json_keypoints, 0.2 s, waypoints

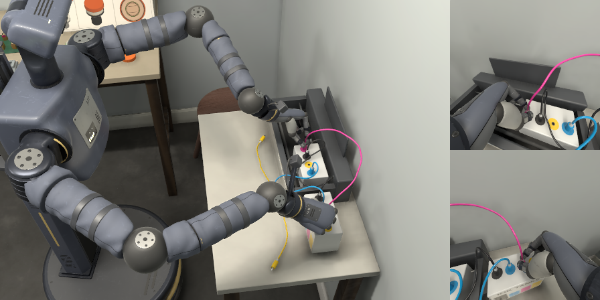R 752 -132 123, 23 50 -83, 92 -39 2, 0, tips 17 38 124, 17 55 126, 7 44 68, -10 42 60, -21 41 54. L 699 115 123, 42 -37 -83, -68 -74 -2, 0, tips 18 -37 124, 17 -54 126, 6 -44 67, -10 -42 60, -21 -41 54. Base. Camera 595 -853 1190, -9 65 -76, 99 10 -3
{"right": {"points": [723.8, -192.9, 223.0, 742.3, -128.6, 122.9, 760.8, -136.3, 123.4], "thumb": [17.4, 38.3, 124.4], "index": [17.1, 55.1, 125.8], "middle": [6.6, 43.6, 67.5], "ring": [-9.8, 41.6, 59.8], "little": [-21.3, 40.6, 54.3]}, "left": {"points": [648.7, 158.7, 222.3, 692.0, 107.3, 122.5, 705.6, 122.0, 122.8], "thumb": [17.7, -36.8, 124.2], "index": [16.8, -54.1, 125.6], "middle": [6.2, -43.6, 67.2], "ring": [-10.4, -41.6, 59.9], "little": [-21.3, -40.6, 54.2]}, "base": [0.0, 0.0, 0.000]}

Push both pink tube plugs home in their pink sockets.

{"right": {"points": [728.0, -191.5, 212.3, 743.5, -128.6, 110.8, 761.9, -136.4, 110.8], "thumb": [15.7, 45.3, 122.3], "index": [17.6, 47.5, 123.4], "middle": [6.6, 43.6, 67.6], "ring": [-9.9, 41.1, 60.2], "little": [-21.6, 40.7, 53.9]}, "left": {"points": [652.9, 157.2, 211.9, 692.8, 106.5, 110.3, 706.3, 121.2, 110.2], "thumb": [15.4, -43.7, 122.3], "index": [17.3, -47.6, 123.3], "middle": [6.2, -43.5, 67.2], "ring": [-10.1, -41.8, 59.1], "little": [-21.4, -40.6, 53.6]}}
